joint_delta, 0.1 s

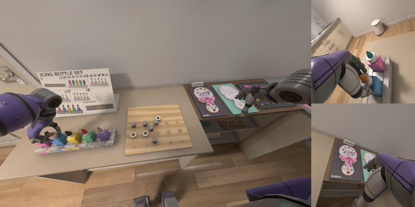R joints 110 104 -111 127 50 -64 62, 332 -450 1062, 0 0 -100, 88 -48 0, 96, tips 15 -12 123, 21 106 124, 4 106 125, -13 107 122. L joints 76 60 -90 83 63 -102 150, 383 458 941, 0 -1 -100, 57 -82 0, 38, tips 15 -20 124, 24 -73 125, 6 -73 125, -10 -40 66. Torso joints 536. Base. Camera 85 -12 1429, 65 -10 -75, -15 -99 0

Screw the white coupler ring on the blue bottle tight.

Rt500500500 L500500500501500500499491t500495500i499505500m500505500r500500499
